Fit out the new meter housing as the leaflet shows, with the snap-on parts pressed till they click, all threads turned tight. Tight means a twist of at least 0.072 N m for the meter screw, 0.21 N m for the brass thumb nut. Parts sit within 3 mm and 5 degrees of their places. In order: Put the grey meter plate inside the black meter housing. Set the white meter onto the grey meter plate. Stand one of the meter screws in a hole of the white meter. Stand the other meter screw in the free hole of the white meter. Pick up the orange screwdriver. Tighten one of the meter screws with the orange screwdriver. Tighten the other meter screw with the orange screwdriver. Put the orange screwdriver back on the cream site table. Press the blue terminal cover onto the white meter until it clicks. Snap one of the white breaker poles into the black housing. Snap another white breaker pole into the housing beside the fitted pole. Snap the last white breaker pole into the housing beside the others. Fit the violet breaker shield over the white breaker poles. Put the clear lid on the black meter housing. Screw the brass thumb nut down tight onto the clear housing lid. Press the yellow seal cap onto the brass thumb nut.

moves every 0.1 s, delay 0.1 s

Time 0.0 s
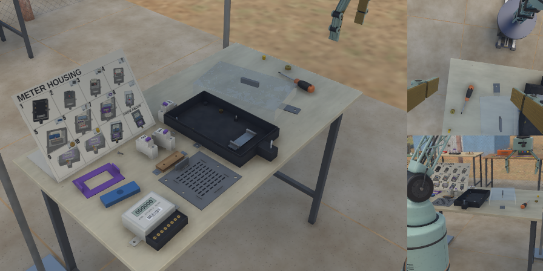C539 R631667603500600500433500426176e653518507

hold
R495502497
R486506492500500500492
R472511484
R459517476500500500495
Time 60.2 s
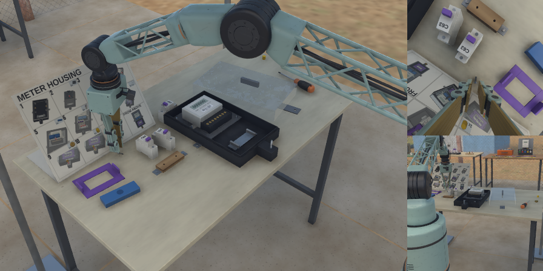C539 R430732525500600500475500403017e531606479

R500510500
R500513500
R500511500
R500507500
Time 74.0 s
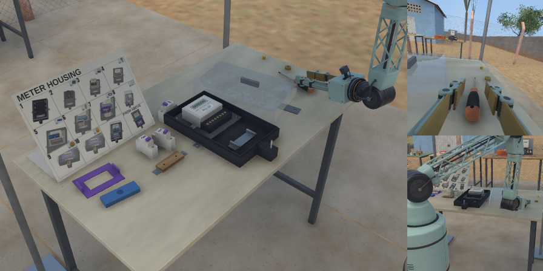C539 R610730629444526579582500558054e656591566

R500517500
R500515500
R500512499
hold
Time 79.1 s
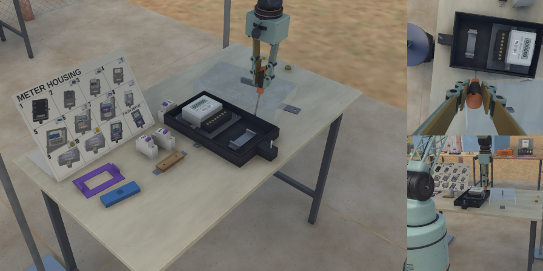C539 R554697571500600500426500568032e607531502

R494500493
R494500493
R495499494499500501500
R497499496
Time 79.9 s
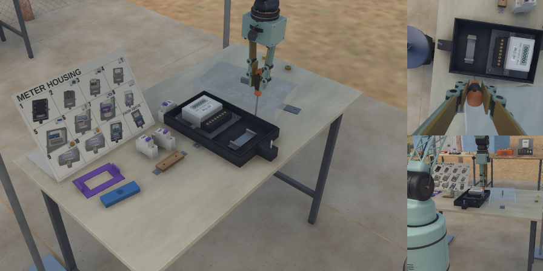C539 R551697567499600500426500568031e605531501

hold
hold
R502492502
R502484505500499500500
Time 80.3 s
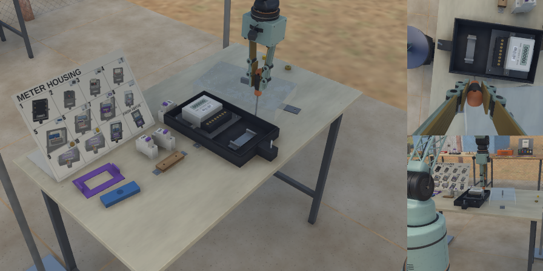C539 R551696567500600500426500568031e606530500

R497477507500495500500
R486476509500490500500
R472482513500481499500
R461490519500473499500
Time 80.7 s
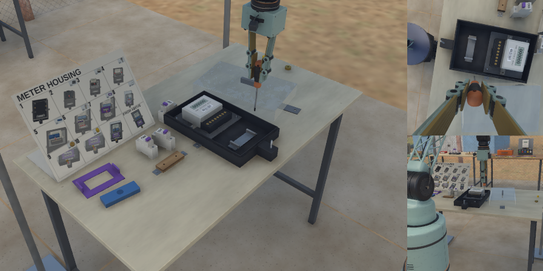C539 R549688570499600500422499562031e607528499

R454495523500469500500
R454494523501469501500
R457494521501471502500
R462498518502474502500
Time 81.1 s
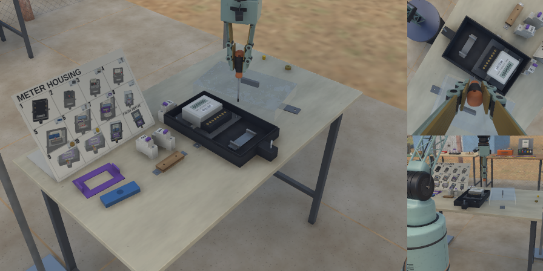C539 R530684579501600498402502520031e595540505

R475511513501483502500
R487523506501492502500
R496527502501497502500
R500523500501497502500
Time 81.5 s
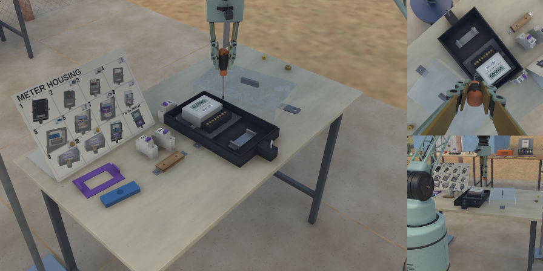C539 R521689584501600499400501498031e589548509

R501513500501489501500
R500505500501478500500
R500499499500468500500
R500499500500462500500
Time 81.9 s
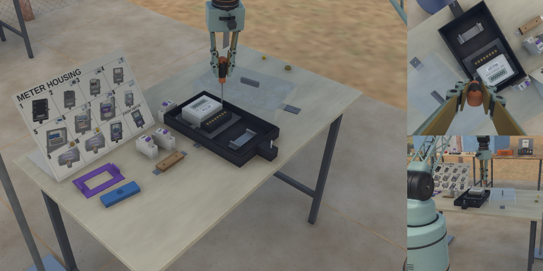C539 R521694584500600500402500481031e589548509

R500500500500460500500
R500500500500460500500
R500500500500460500500
R500500500500459500500
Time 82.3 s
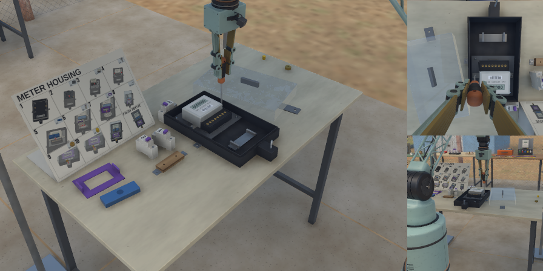C539 R521694584500600500433500426031e589549509

R500500500500459500500
R501500500501459500500
R501499500501460500500
R500499500500460500500
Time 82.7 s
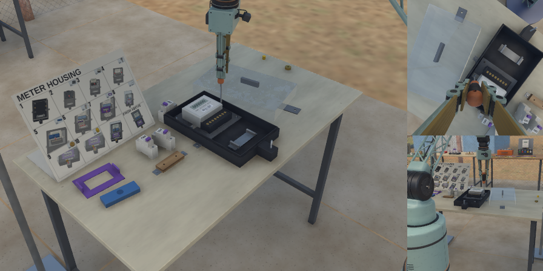C539 R521694584500600500487500401031e589548509

R499499501500459500500
R500500501500459500500
R500500500500459500500
R500500500500459500500
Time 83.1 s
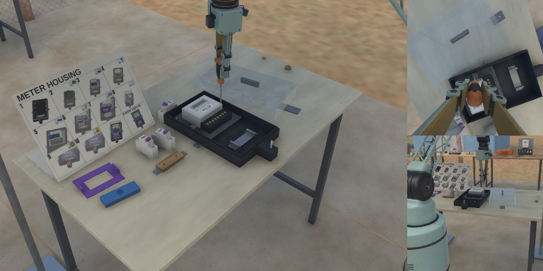C539 R521694584500600500545500411031e589549509

R500500500500459500500
R500500500500460500500
R500500500500460500500
R500500500500459500500
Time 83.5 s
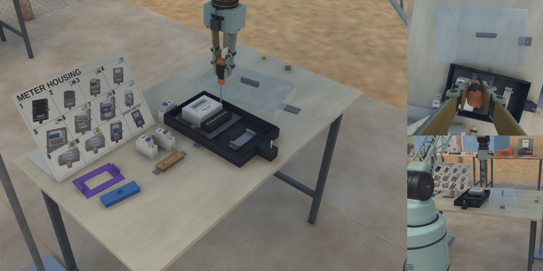C539 R521694584500600500588500452031e589549509

R500499500500459500500
R500499500500459500500
R500500500500459500500
R500500499500462500500
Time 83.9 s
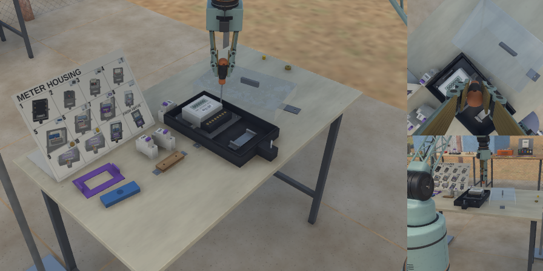C539 R521694584500600500599500511031e589549509

R500500499500467500500
R500499500500476500500
R500500500500488500500
R500500500
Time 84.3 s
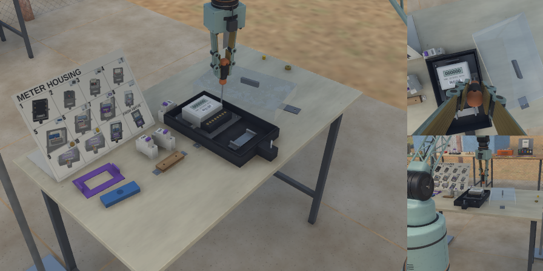C539 R521694584500600500586500551031e589549509

hold
R500499500500500500500
R500501501
R501503501
R502506501
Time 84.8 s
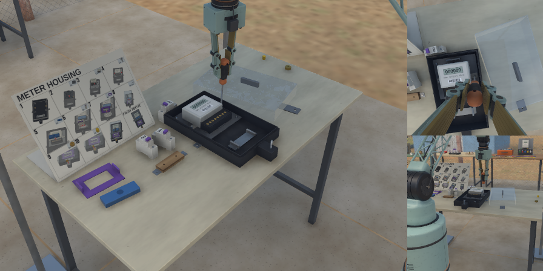C539 R521695584500600500586500552031e589549509

R502506501
R500505501500504501500
R500504500500514500500
R500504499500526499500
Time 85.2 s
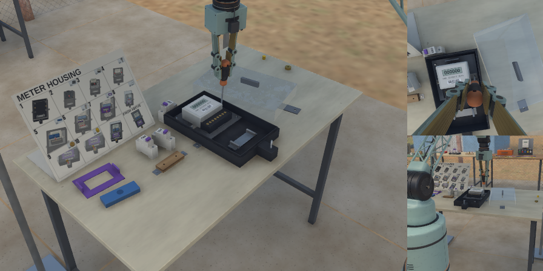C539 R521696584499600500590501544031e589549510

R500504499500535500500
R501504499500540500500
R500504499500542500500
R500504499500542500500
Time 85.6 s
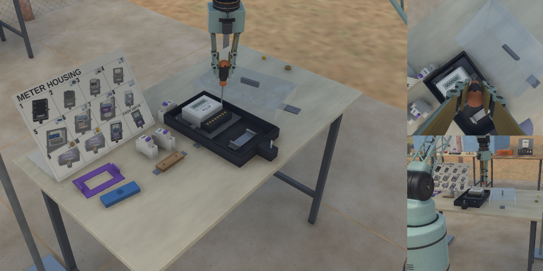C539 R521696584499600500600501491031e589549509

R500504499500542500500
R500504499499542500500
R499504499499542500500
R499504499500542500500
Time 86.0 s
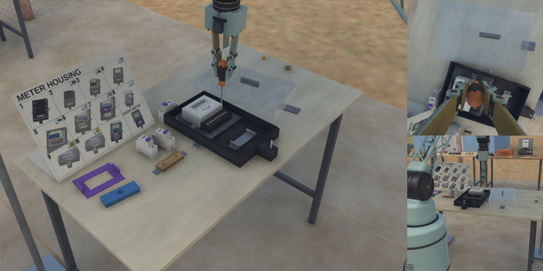C539 R521696584499600500581500441031e589549509

R499504499500542500500
R499504499500542500500
R499504500499542500500
R499504500499542500500
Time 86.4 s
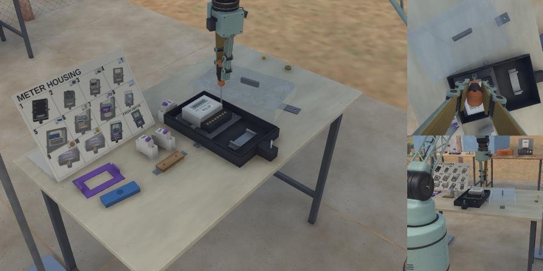C539 R521696583500600500533500405031e589549509

R499504500500542500500
R499504500500542500500
R498504500500542500500
R499504501499542500500
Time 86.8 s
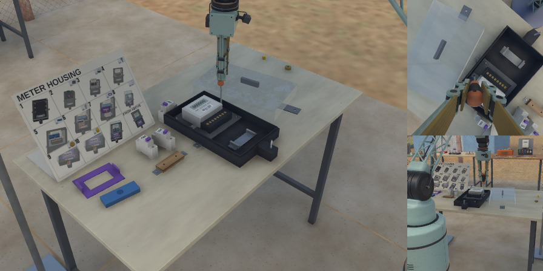C539 R520696583500600500465500406031e588549509

R499504500500543500500
R499504500500543501500
R499504500500542500500
R499504501500542500500
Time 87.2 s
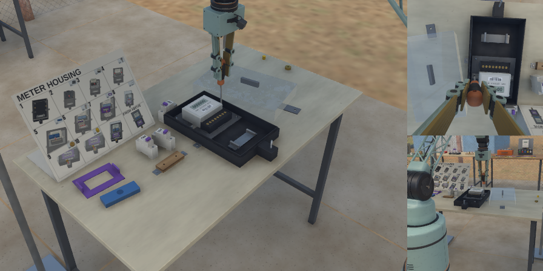C539 R520696583500600500422500438031e588549509

R499504501500542500500
R500504501500542501500
R500504502500542501500
R500504502500542501500
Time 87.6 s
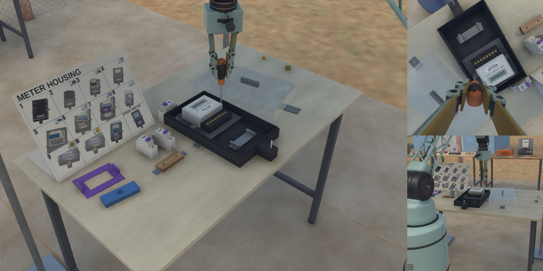C539 R520696584500600500400500501031e588550510

R500504501500542500500
R500504501501542500500
R501504501501542500500
R501504501500542501500
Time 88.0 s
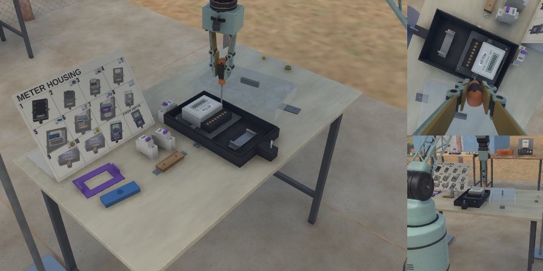C539 R520696584501600500419500558031e588550510

R501504501500543501500
R501503501500540500500
R500503500500533500500
R500503500501523500500
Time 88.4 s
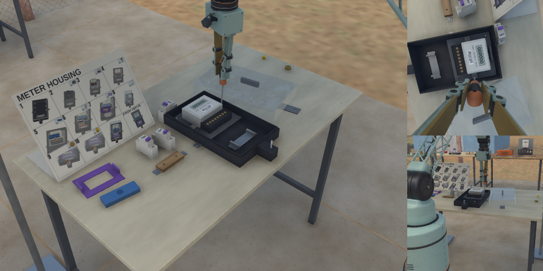C539 R520696585500600500457500591031e588550510

R500503500500512500500
hold
hold
hold
